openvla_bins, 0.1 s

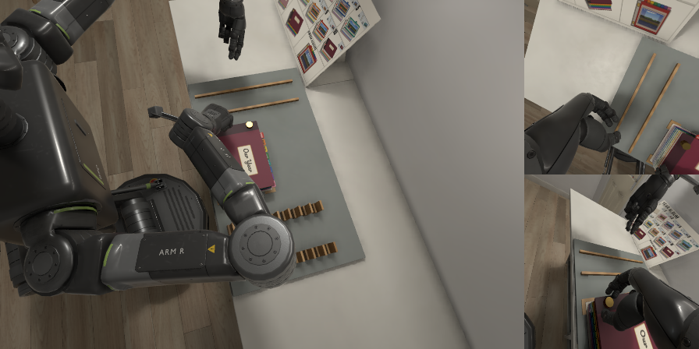R -143 -128 784, -9 31 94, 37 -87 33, 27, tips 15 26 124, 23 67 126, 6 68 126, -10 40 66, -21 39 60. L -87 -356 796, -21 90 39, -9 38 -92, 15, tips 15 -32 125, 24 -62 126, 6 -62 126, -10 -41 66, -21 -40 59. Base. Camera 1592, 9 -32 -94

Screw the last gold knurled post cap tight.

128 128 128 129 124 117 73 128 128 128 128 128 128 128 128 128 128 128 128 128 128 128 128 128 128 128 128 128 38 128 128 128 128 128 128 128 128 128 128 128 128 128 128 128 128 128 128
